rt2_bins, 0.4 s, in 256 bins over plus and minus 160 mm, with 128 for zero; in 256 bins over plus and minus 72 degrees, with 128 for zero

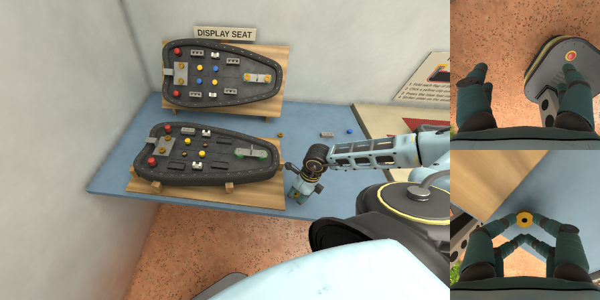R 254 -433 809, -8 -2 -100, 19 -98 0, 19, tips 19 -18 129, 19 17 130, -19 4 126, -19 -5 126. L 63 318 485, 0 0 -100, 48 -88 0, 112, tips 19 66 131, 19 -66 131, -19 -66 131, -19 66 131. Base. Head -29 50. Camera 118 -38 1453, 56 -31 -77, -48 -88 0

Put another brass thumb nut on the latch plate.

0 169 150 183 128 128 92 247 127 126 129 128 130 130 128 130 130 128 127 130 128 128 128 128 128 128 0 128 128 128 128 128 128 128 128 128 128 128 128 128 128 128 128 128
